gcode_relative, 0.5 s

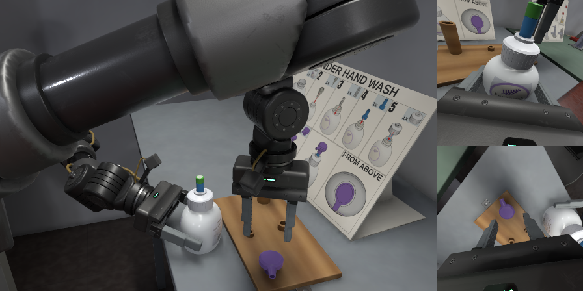R 483 -265 96, -2 -2 -100, -72 70 0, 54. L 439 -135 37, 62 -74 -26, -77 -64 0, 95. Base. Camera 145 -658 500, 48 76 -44, 85 -53 -1

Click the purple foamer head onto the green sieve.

T1 G91 G1 X1.4 Y-5.5 Z-12.0 A0.5 B-0.5 C3.5 S54.2
T2 G91 G1 X0.0 Y0.0 Z0.0 A0.0 B0.0 C0.0 S81.8
